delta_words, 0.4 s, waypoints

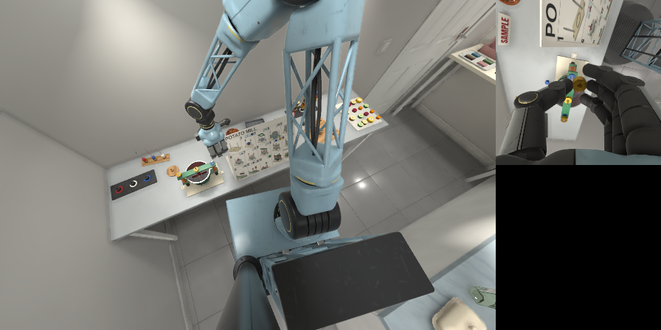R -159 698 442, 3 100 -3, 54 -4 -84, 22, tips 0 -21 175, 30 15 176, 0 24 178, -30 14 176. Base. Camera 984, 0 89 45, 100 0 0

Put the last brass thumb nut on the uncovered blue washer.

R left 44 down 43 near 8 ccw 7 close 14t500507497i500500500m500487496r500501500 B500500500
